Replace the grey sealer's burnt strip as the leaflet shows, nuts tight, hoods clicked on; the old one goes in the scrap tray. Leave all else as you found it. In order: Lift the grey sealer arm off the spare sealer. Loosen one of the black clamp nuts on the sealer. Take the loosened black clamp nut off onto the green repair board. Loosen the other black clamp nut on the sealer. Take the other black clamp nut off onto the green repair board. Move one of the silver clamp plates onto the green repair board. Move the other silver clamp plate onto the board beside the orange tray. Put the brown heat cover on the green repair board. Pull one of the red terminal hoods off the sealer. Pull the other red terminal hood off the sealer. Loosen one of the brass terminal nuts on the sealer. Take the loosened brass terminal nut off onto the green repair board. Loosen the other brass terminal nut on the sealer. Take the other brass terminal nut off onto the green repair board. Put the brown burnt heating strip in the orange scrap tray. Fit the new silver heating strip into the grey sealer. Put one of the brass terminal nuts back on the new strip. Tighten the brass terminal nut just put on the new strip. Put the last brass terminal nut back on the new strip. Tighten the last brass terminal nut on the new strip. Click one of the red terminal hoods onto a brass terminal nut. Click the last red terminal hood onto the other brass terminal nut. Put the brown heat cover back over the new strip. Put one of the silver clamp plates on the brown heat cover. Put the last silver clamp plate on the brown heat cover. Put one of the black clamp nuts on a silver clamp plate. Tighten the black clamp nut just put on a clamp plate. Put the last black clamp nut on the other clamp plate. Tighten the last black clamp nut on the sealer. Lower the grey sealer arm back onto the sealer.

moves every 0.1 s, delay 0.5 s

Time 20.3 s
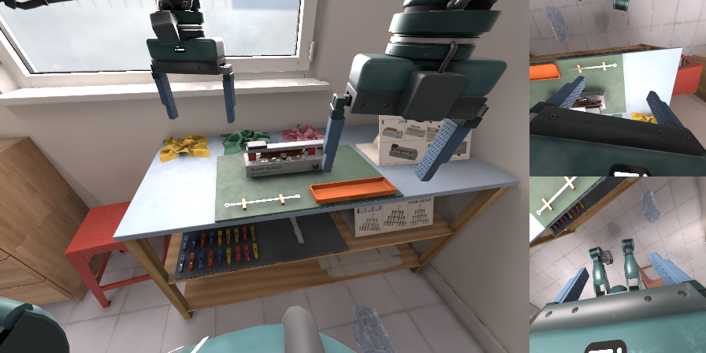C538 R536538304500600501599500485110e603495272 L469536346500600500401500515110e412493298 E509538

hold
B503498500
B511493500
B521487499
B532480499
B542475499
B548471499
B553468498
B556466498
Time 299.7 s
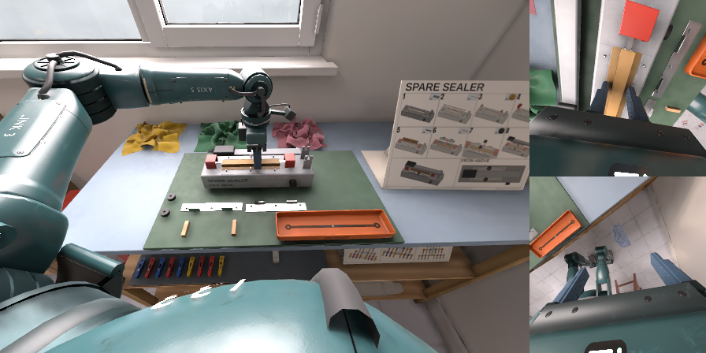C545 R605536280500600501595500469110e630515218 L496592359500600500503500400031e426529330 E518545

L531490469
L535505464
L536520464
L531530468
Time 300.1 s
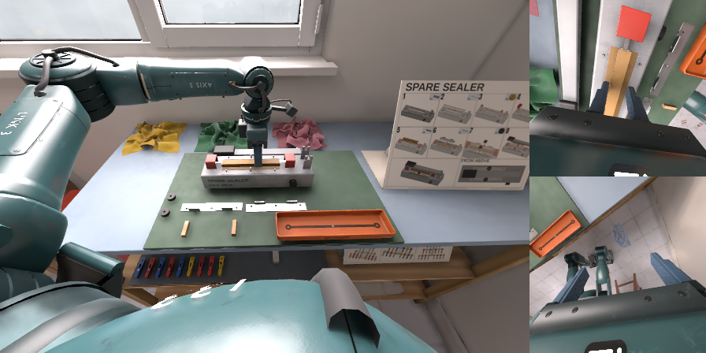C545 R605536280500600501595500469110e630515218 L498587356500600500503500400031e427527330 E518545

L525533474
L517528482
L509518490e510505501
L504509496
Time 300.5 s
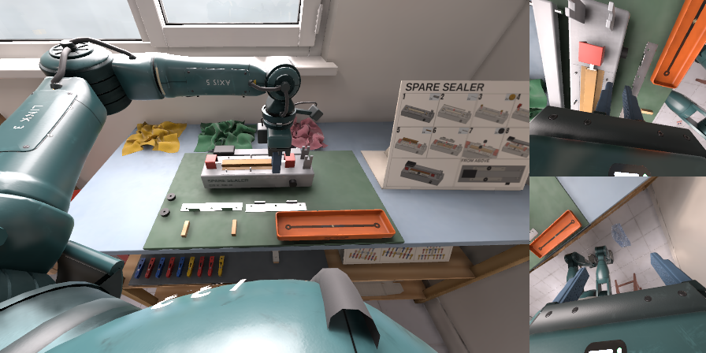C545 R605536280500600501595500469110e630515218 L510586344500600500503500400015e434526332 E518545

hold
hold
hold
hold
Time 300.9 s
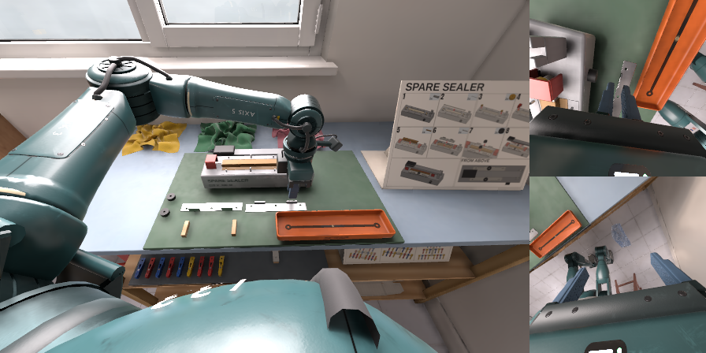C545 R605536280500600501595500469110e630515218 L519598334500600500503500400014e444531334 E518545

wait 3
L500504500
L499509500
L499513500
L499515500
L500512500
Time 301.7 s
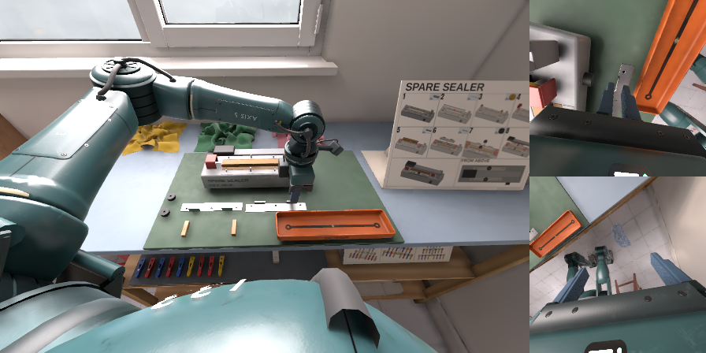C545 R605536280500600501595500469110e630515218 L520600333500600500503500400014e445531334 E518545

L500507500
L500503500
hold
hold
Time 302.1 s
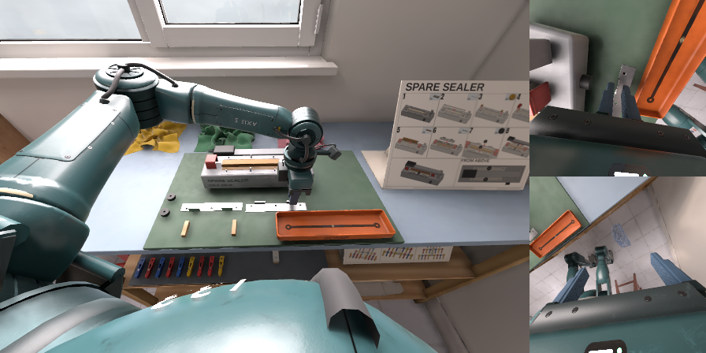C545 R605536280500600501595500469110e630515218 L520604334500600500503500400014e445533334 E518545

L500500500500501500486
hold
hold
hold
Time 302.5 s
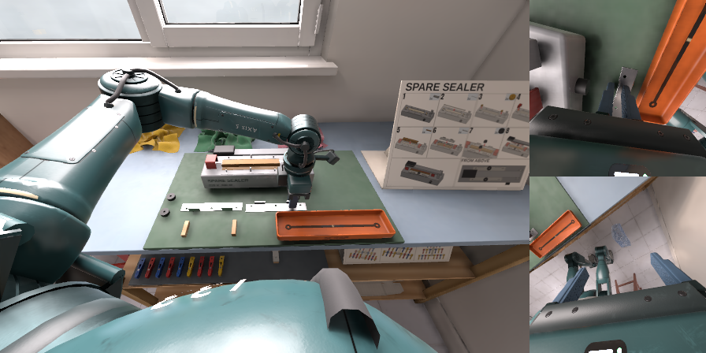C545 R605536280500600501595500469110e630515218 L520606334500600500503500400014e446535334 E518545

hold
hold
hold
hold
L500495500
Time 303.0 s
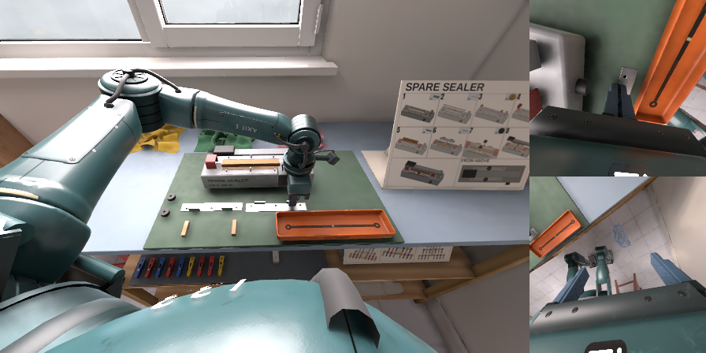C545 R605536280500600501595500469110e630515218 L520607334500600500502500400003e446535334 E518545

L500488501
L498476503
L496467508
L491459516
L487455525
L482459534
L479468540
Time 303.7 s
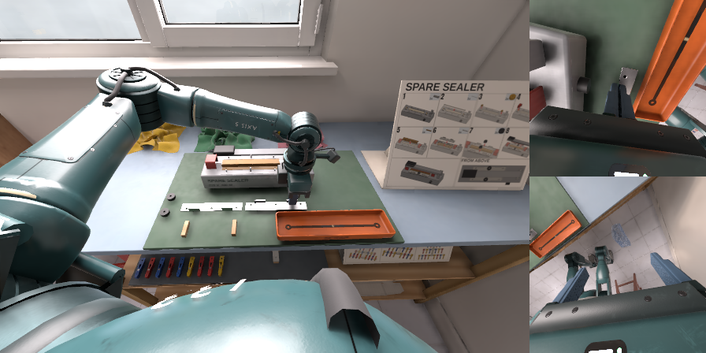C545 R605536280500600501595500469110e630515218 L520604334500600500502500400002e445534334 E518545

L477484545
L476499547
L478512541
L483517532
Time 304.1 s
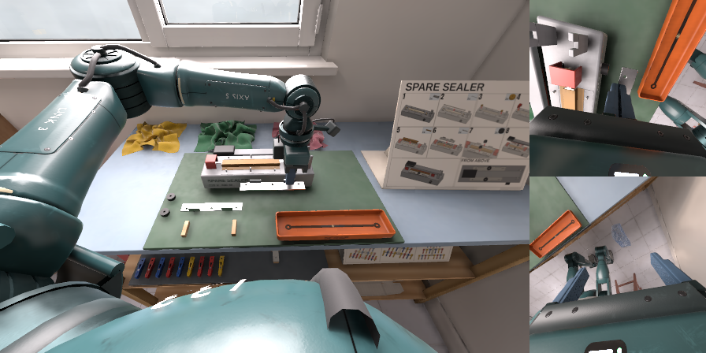C545 R605536280500600501595500469110e630515218 L516588340500600500502500400002e441527333 E518545

L490516519
L496510508
L499504502
hold
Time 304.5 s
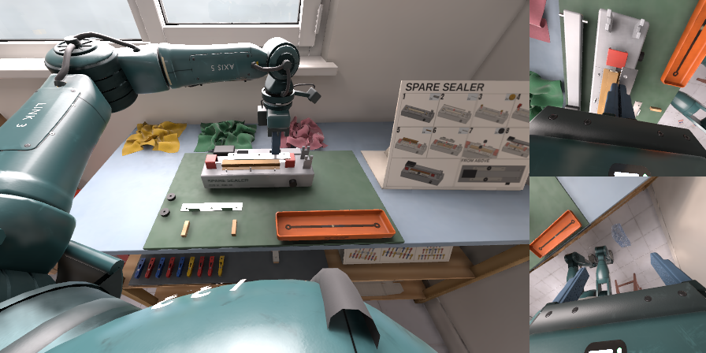C545 R605536280500600501595500469110e630515218 L507580358500600499502499400002e436525332 E518545

hold
hold
hold
hold
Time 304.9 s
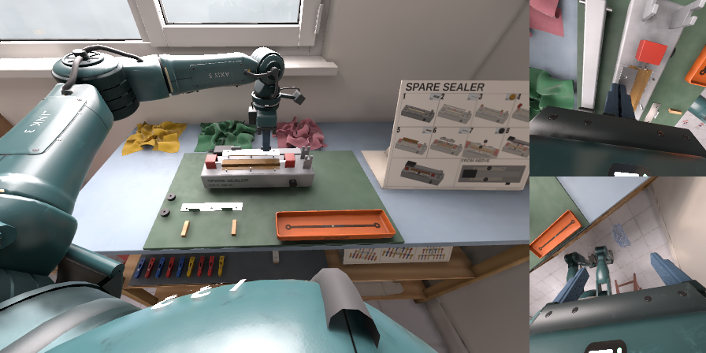C545 R605536280500600501595500469110e630515218 L502586368500600500502500400002e435529332 E518545

hold
L500500500
L500502499
L500503499
L500504500500499500500
L500505500
L500505500
L500505500
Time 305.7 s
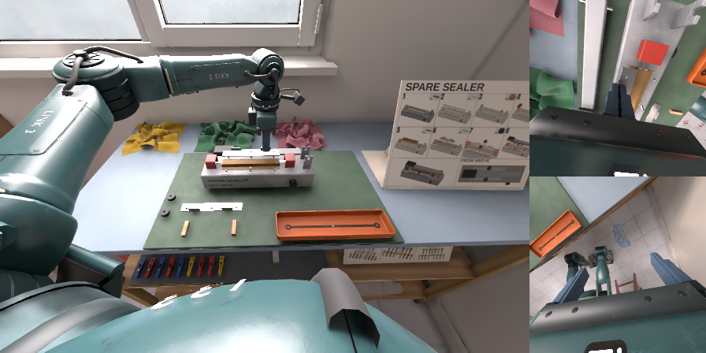C545 R605536280500600501595500469110e630515218 L502586368500600500502500400002e435529332 E518545

L500505500
L500505500
L500504500
L500504500
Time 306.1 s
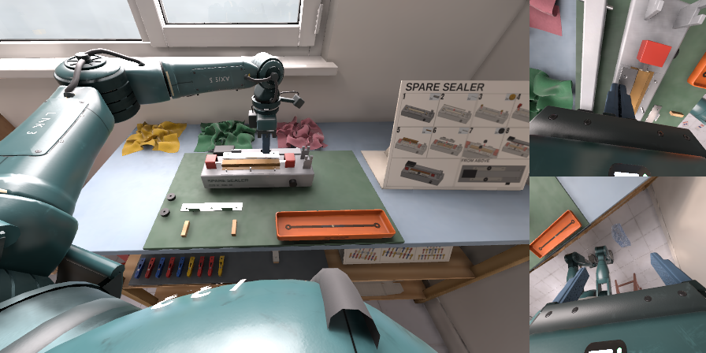C545 R605536280500600501595500469110e630515218 L502589368500600500503500400002e435530333 E518545

L500504500
L500503500
hold
hold
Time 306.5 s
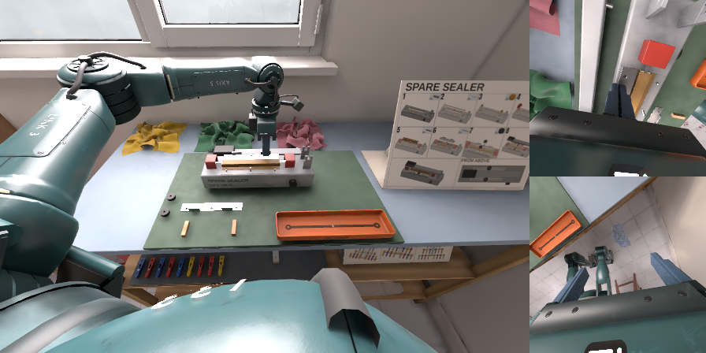C545 R605536280500600501595500469110e630515218 L502590368500600500503500400002e435531333 E518545

L500502500500500500512
Le501497500
hold
hold
L500498499
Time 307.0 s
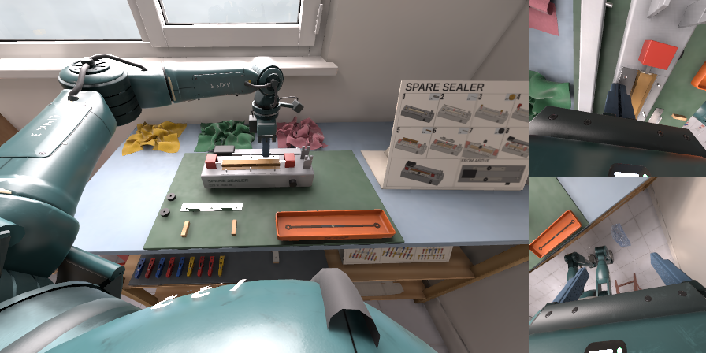C545 R605536280500600501595500469110e630515218 L502591368500600500503500400002e435531333 E518545

L500495499
L498489497
L495482492
L489480483
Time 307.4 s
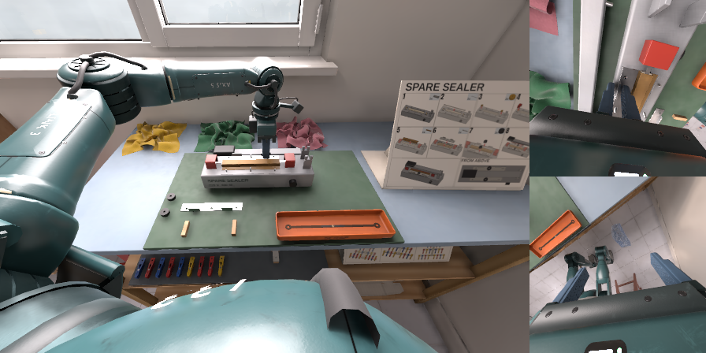C545 R605536280500600501595500469110e630515218 L502592368500600500503500400014e435530333 E518545

L481484472
L475490462
L471497456
L470504455
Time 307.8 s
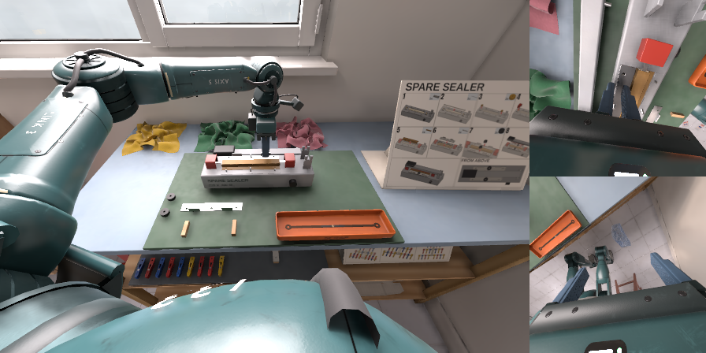C545 R605536280500600501595500469110e630515218 L501589367500600500503500400014e435529332 E518545

L471512456
L473520459499501500500e468506484
L476528464
L481530472
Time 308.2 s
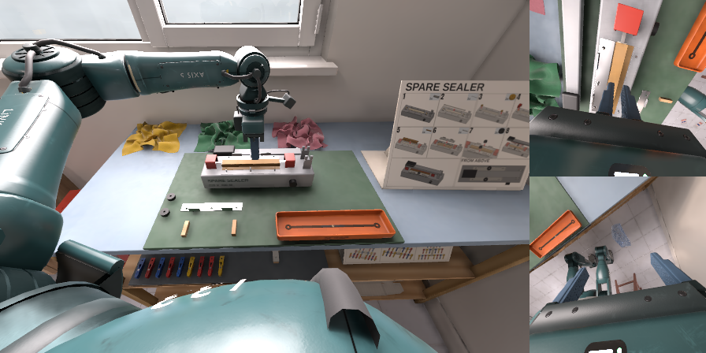C545 R605536280500600501595500469110e630515218 L493583354500600501503501400014e424526329 E518545

L487528479
L492521487
L496513495
L499506499
